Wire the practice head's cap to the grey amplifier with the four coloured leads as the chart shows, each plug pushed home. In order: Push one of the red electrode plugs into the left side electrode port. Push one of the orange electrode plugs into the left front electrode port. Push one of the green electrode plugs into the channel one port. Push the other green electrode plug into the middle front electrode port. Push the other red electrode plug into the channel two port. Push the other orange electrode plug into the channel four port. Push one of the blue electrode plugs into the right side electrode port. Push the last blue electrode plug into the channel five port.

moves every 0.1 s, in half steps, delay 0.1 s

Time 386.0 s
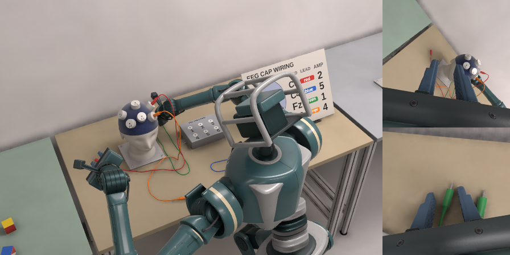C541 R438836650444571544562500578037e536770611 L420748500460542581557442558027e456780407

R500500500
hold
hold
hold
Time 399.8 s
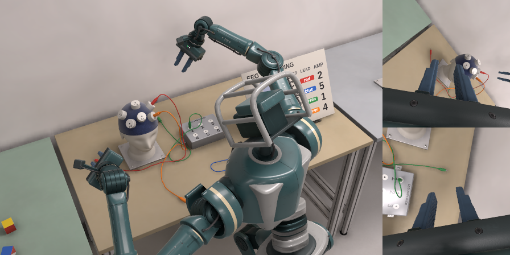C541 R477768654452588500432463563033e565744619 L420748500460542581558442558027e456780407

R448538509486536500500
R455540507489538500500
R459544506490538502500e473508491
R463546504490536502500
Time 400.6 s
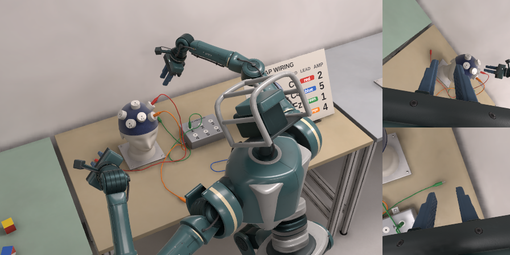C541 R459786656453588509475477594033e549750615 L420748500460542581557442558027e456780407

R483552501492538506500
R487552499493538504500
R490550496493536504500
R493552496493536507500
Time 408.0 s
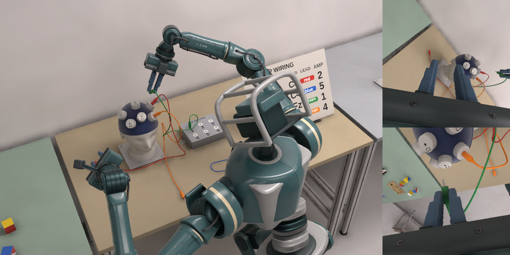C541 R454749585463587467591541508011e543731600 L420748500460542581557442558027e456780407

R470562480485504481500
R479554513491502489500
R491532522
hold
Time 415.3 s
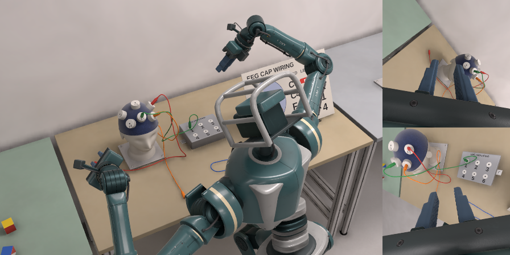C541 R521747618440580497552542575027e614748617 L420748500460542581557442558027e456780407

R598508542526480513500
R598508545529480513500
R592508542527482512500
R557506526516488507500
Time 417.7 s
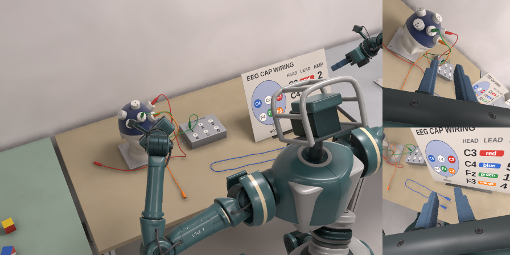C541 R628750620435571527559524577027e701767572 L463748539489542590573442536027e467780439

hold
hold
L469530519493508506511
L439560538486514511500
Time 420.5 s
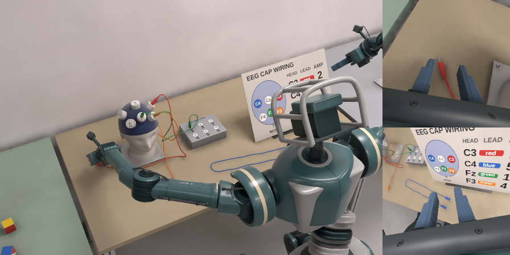C541 R628750620435571527559524577027e701767572 L393828582459571558582500557038e456769491

L492524507
L486548516
L490548513
L496528505
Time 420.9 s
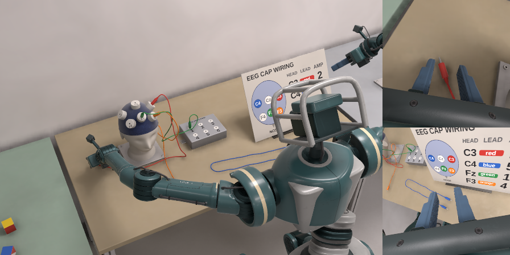C541 R628750620435571527559524577027e701767572 L391834584460571558582500557038e456772494

L498510499
hold
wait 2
L500500500
L500504500
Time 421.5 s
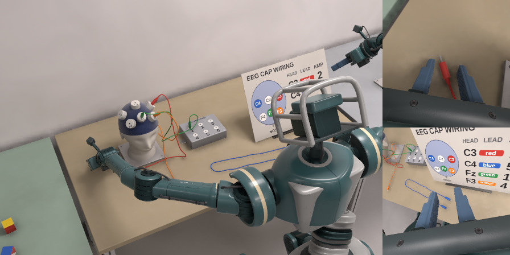C541 R628750620435571527559524577027e701767572 L391836584459571558582500557038e457774496

L500506500
L499508502
L499508502
L500508500
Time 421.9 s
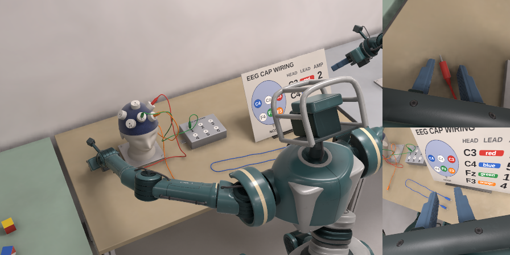C541 R628750620435571527559524577027e701767572 L391838585459571558582500557038e457775496

L501506498
L500506500
L500510500
L500500500
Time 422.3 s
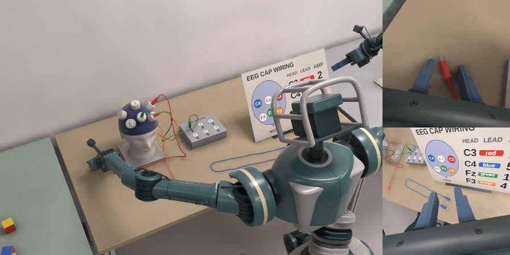C541 R628750620435570528559524577027e701767572 L391838585459570558582500557038e457775497

hold
hold
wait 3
L498502499
L498502499501502498462
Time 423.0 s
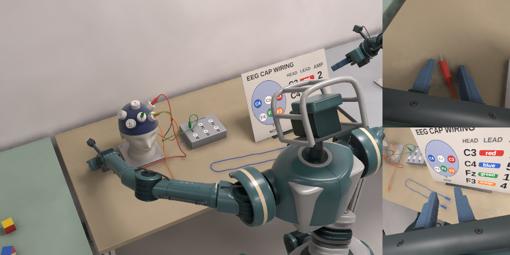C541 R628750620435571527559524577027e701767572 L391838585459571558582500557038e457775497

hold
L500504500500500500500
hold
hold
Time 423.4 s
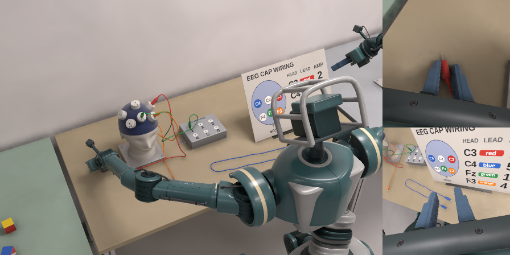C541 R628750620435570528559524577027e701767572 L390838584460571558582500557015e457776496

hold
hold
hold
L503460499497504501500
L508422493496510505500
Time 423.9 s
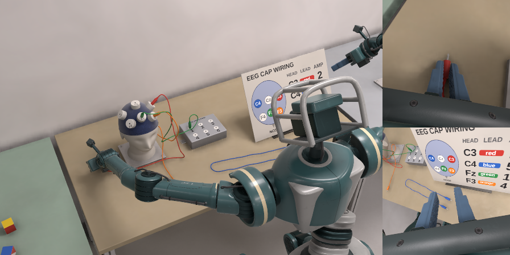C541 R628750620435571528559524577027e701767572 L391838584460571558583500556011e457776496

L520416474491518511500
L539444456486526516500
L548460447487532518500
L551468444487532518500
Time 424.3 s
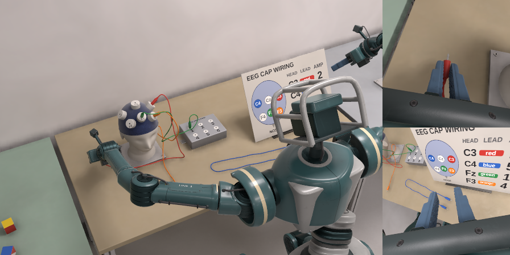C541 R628750620435571527559525577027e701767572 L397823578462572559589512543011e455768486

L555470446487532520500
L560470450485532519500
L565472457486532518500
L571472464487532518500
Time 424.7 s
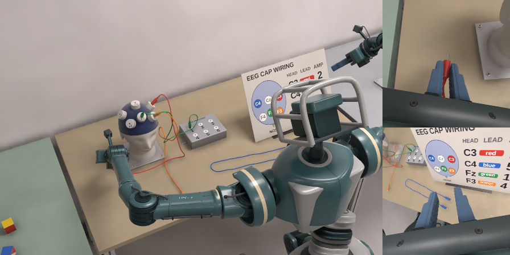C541 R628750620435571527559525577027e701767572 L411816566466573560594530517011e457768464

L574472472487532520500
L576472477487530520500
L580472483487530520500
L580474488488532521500
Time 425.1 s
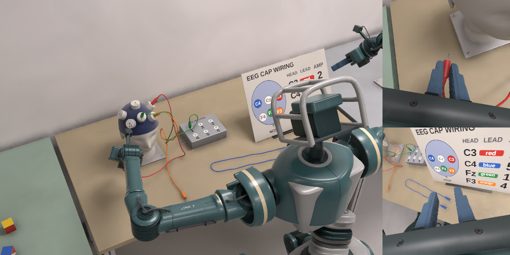C541 R628750620435571527559525577027e701767572 L427810561469573560590544493011e459770455

L581474495488532521500
L581476499488530521500
L584476503488530523500
L583478505488528523500
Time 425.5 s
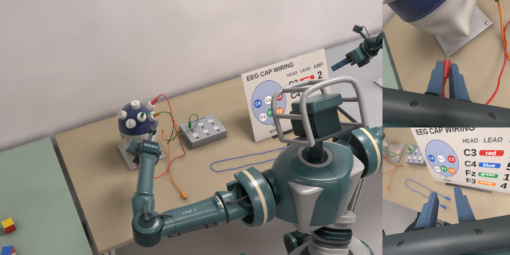C541 R628750620435571527559524577027e701767572 L442805561471574561579555472011e460771452

L586476508488528523500
L587478511486528522500e493474525
L586478514488528523500e491468535
L587478517487528525500e490460546
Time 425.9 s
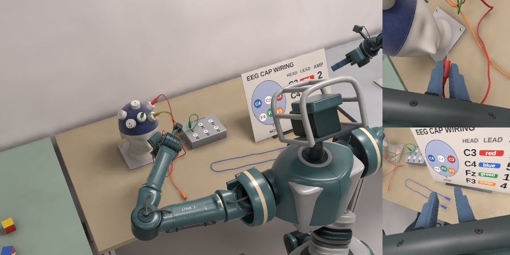C541 R628750620435571528559524577027e701767572 L460800562471574560561563452011e459768456

L588480520485528524500e492452558
L586478523487526525500
L586480528487526525500
L586480532487526525500
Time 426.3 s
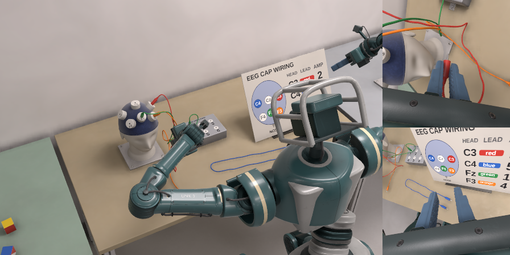C541 R628750620435571527559524577027e701767572 L478796567469574559537567436011e457758467

L583480539485526524500
L580480547484524526500e531428606
L573482557484524526500e543430609
L565484566484524526500e551442606
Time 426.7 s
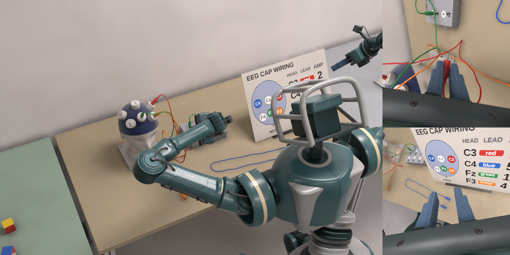C541 R628750620435571528559524577027e701767572 L495791575465575556512563424011e461745488

L555490577484524526500
L541494584483522528500
L526496588481520527500
L513498593481520527500
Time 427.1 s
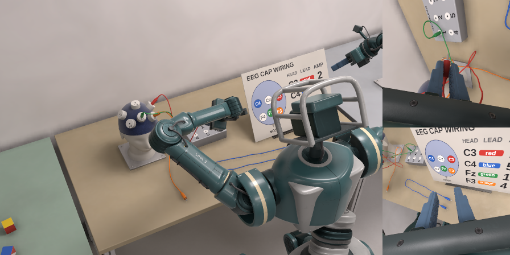C541 R628750620435571528559524577027e701767572 L506789592459574553487553416011e472735510

L499504596482520525500
L488506595480520526500
L480512594480520526500
L478518593478520525500
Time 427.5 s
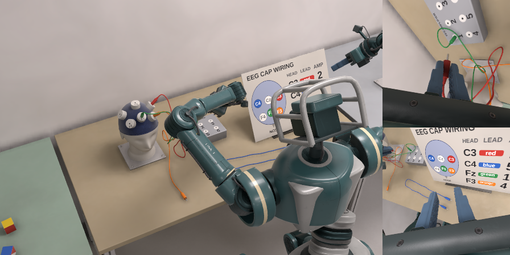C541 R628750620435571528559524577027e701767572 L505791615452574547464532413011e487736530

L478532589478520525500
L480546579478518525500
L483566552478518525500
L490580526477516522500
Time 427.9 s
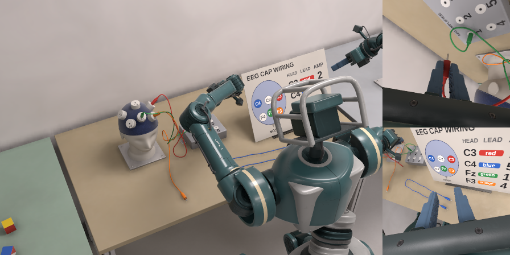C541 R628750620435571528559524577027e701767572 L501798630445572542450512414011e495742540

L494580508485510513500
L497568501496504505500
L498542499
L498516499500500500500
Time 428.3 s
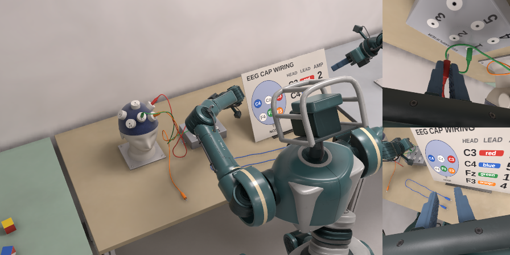C541 R628750620435571528559524577027e701767572 L501814631442571540444500417011e499751546

hold
hold
L489516500
L480532500
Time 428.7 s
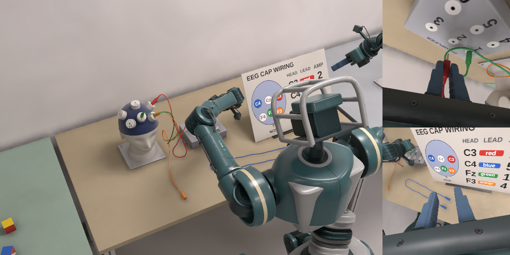C541 R628750620435571528559524577027e701767572 L500815631442571539444500417011e499752547

L482532501
L491520500
L498508499
hold
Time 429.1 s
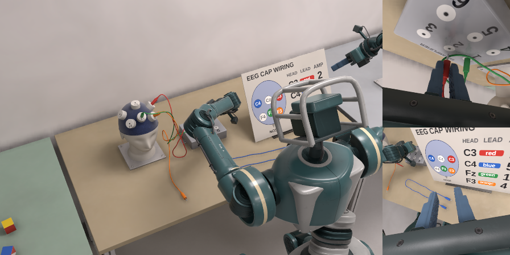C541 R628750620435571527559524577027e701767572 L498820631442571539444500417011e498755547

L500500500
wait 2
L502506501
L502512501
L502514501
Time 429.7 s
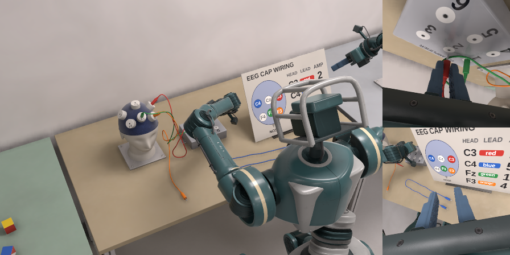C541 R628750620435571527559524577027e701767572 L498821632442571539444500417011e498755547

L500512500
L500512500
L500512500
L500510500
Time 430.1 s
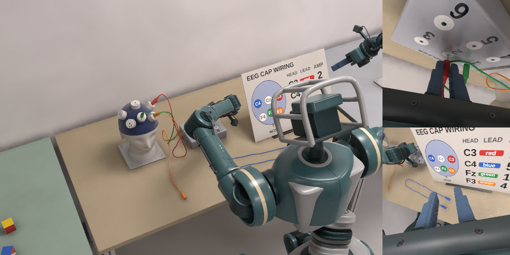C541 R628750620435571528559524577027e701767572 L498823631442571539444500417011e498756547

hold
hold
L500516500498500499500e507500503
L500524500e506508505
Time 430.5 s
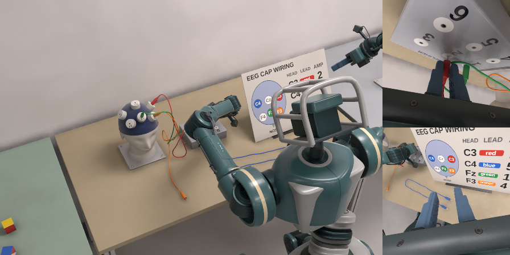C541 R628750620435571528559524577027e701767572 L498824631441571540444500417011e499756548

L500528500e503512503
L500532500
hold
L500522500
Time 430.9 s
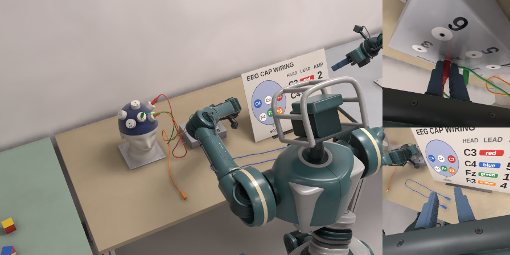C541 R628749620435570528559524577027e701767572 L498826631441570540444500417011e499757548

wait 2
L500512500
L500504500
L501500498
L501498498
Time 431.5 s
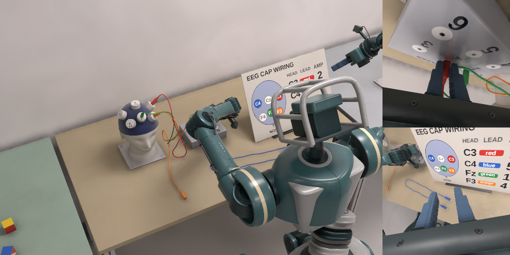C541 R628750620435571527559525577027e701767572 L498826632441571539444500417011e499757548

hold
hold
L501496498500500500516
hold
hold
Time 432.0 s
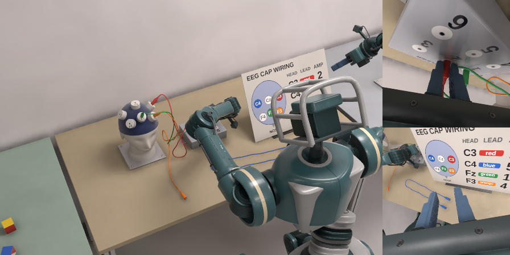C541 R628750620435571527559525577027e701767572 L498826631442571539444500417014e499757548

hold
hold
hold
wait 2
L527468484500500500504
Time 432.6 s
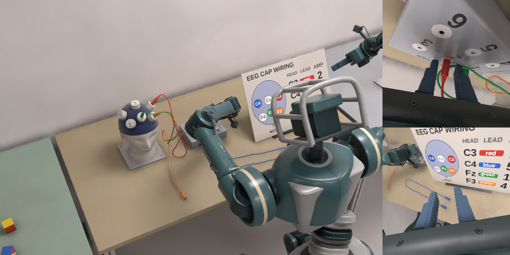C541 R628750620435571527559524577027e701767572 L498825631442571539444500417027e499757548

L555436465
L568418456496502498500
L561424451494502495500
L543434434486506487500
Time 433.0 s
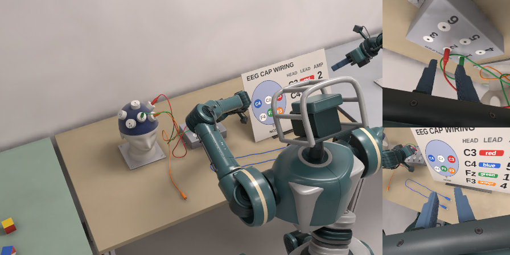C541 R628750620435571527559525577027e701767572 L509813624443572539443499418031e500748546

L523448414478510481500
L499468399473514477500
L481486395471516476500
L471498397471518476500
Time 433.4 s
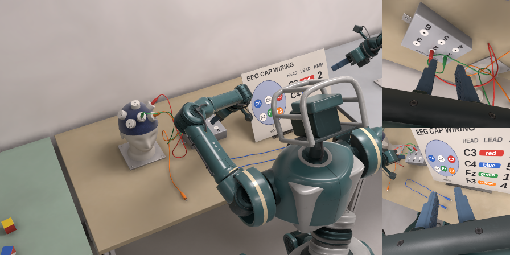C541 R628750620435570527559525577027e701767572 L512803606456584531437496423031e491739536

L468502400472518479500
L467504402472518479500
L469504407470518480500
L470504410470518480500e453514433
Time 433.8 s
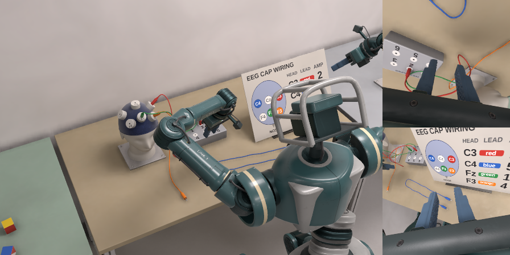C541 R628750620435570527559525577027e701767572 L506804585474595518426492433031e475740520

L471504413470516480500e461514436
L470506414470516480500e465518441
L471508417470516480500
L471514419467514481500
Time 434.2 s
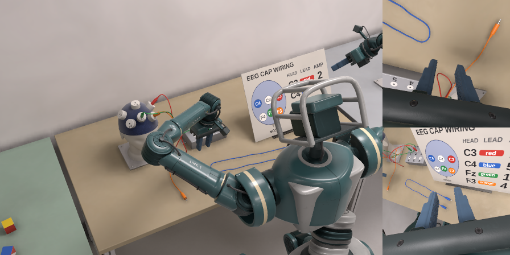C541 R628750620435570527559525577027e701767572 L500805567489599499417491445031e466743506

L470520425467514481500
L467530432467514481500
L464538438469512482500
L462542443470510480500
